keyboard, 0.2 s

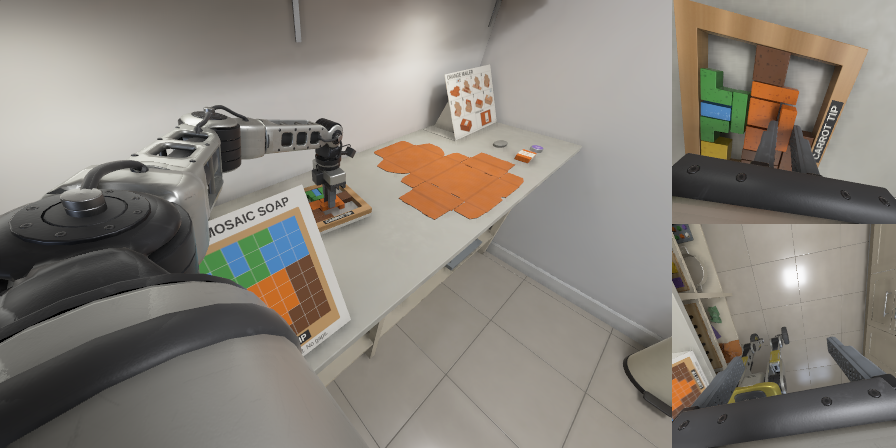R 413 106 -61, 0 100 0, 66 0 -75, 110. L -20 443 595, 1 100 0, 49 0 -87, 18. Base. Head 49 42. Camera 499, 0 67 74, 100 0 0

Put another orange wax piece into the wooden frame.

L> f4 x18
